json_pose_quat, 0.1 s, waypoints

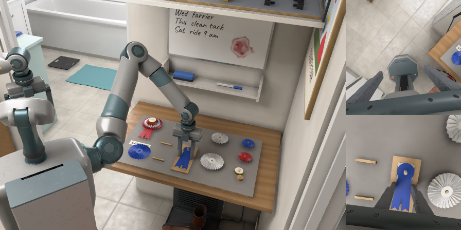R 131 -650 32, 0 0 -100, -77 -64 0, 47. L 358 -54 329, 0 0 -100, 0 -100 0, 128. Base. Camera -825 42 1118, 68 -44 -58, -52 -85 3
{"right": {"position": [0.131, -0.650, 0.032], "rotation": [0.002, -0.905, 0.425, 0.001], "gripper": 0.047}, "left": {"position": [0.358, -0.054, 0.329], "rotation": [0.001, -1.000, 0.000, 0.001], "gripper": 0.128}, "base": [0.000, 0.000, 0.000]}

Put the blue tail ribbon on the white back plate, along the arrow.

{"right": {"position": [0.132, -0.650, 0.032], "rotation": [0.000, -0.905, 0.426, 0.001], "gripper": 0.067}, "left": {"rotation": [0.000, -1.000, 0.000, 0.000]}}
